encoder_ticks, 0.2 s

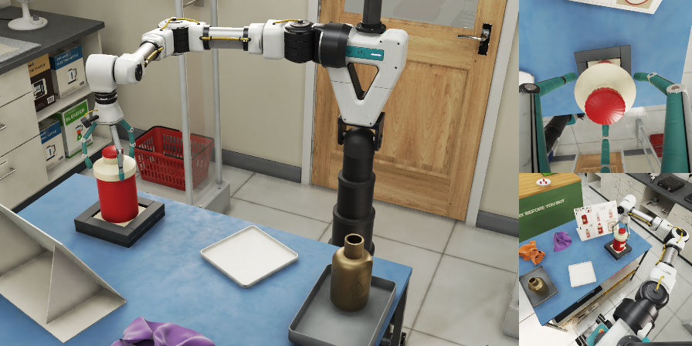R joints 86 82 -82 93 89 -94 144, 478 -610 199, 0 0 -100, -67 -74 0, 126, tips 0 -70 199, 60 34 200, -60 35 199. Torso joints 463. Base. Camera 1888 361 1140, -81 -30 -50, -35 94 0
3029,2976,1110,3110,3064,980,3686,126,0,-70,199,60,34,200,-60,35,199,463,0,0,2048

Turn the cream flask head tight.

3017,2976,1125,3111,3062,978,3305,127,0,-70,199,60,35,200,-60,35,199,463,0,0,2048
